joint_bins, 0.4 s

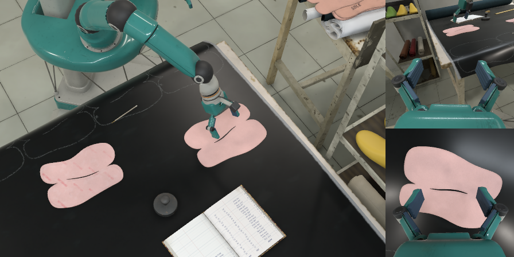R joints 21 30 86 144 -31 27, 599 -464 817, 42 -20 -88, -44 -90 0, 96. L joints 11 36 145 110 69 -21, 421 26 848, 47 -88 -7, -87 -46 -17, 96. Torso joints 398. Camera 679 -1380 2357, -10 49 -86, 98 22 1

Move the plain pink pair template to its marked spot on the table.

127 130 126 129 125 126 255 128 128 128 128 128 128 255 128
